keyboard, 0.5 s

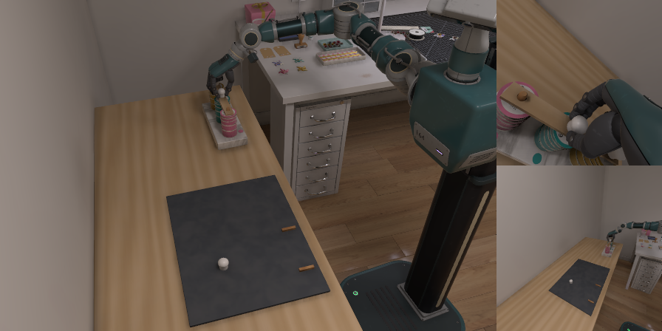R -116 803 1350, -5 100 2, -96 -5 -27, 15, tips 15 29 124, 23 58 126, 7 59 126, -10 43 56, -22 42 51. Base. Camera 948, -2 64 76, 100 3 0

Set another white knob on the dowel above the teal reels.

> d1 f1 z5 thumb 0 -11 3 index 1 5 1 middle 1 8 3
